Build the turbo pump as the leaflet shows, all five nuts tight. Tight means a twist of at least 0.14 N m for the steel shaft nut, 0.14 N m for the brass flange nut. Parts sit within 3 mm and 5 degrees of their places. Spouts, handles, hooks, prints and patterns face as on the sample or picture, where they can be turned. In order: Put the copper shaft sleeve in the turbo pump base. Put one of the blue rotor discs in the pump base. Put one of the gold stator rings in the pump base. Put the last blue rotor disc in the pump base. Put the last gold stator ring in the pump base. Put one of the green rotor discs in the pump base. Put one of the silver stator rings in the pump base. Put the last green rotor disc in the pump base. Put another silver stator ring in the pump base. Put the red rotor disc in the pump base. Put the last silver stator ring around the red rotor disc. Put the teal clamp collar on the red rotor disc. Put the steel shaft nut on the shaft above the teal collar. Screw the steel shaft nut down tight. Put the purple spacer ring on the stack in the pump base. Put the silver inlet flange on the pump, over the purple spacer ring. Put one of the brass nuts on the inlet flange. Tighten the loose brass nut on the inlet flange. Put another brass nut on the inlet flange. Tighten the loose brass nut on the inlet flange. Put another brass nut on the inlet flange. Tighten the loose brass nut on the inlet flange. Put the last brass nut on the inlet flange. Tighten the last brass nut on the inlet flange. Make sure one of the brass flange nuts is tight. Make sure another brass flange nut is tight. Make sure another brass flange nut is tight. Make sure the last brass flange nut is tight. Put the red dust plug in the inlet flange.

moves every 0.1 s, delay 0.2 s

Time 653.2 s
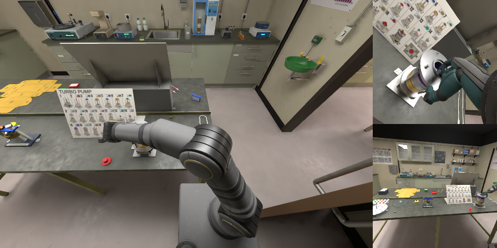C550 R440626339500600500496500600022t513515592i514561592m505538552e512554282 E500550

hold
hold
R501500500t500513496i502487495
Rt500500501i500499500
Rt500499500i500501500
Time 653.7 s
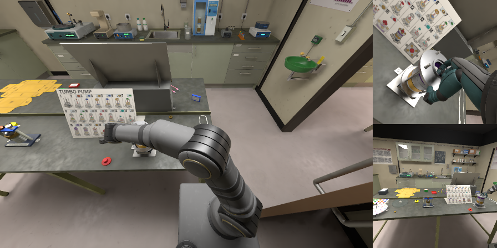C550 R440627340500600500496500600022t513515592i514561592m505538552e512555283 E500550

Rt500498500i500502500
Rt500498500i500502500
Rt500497500i500502500
Rt499493502i499508500m500499504
Rt499495501i499507500m500498506
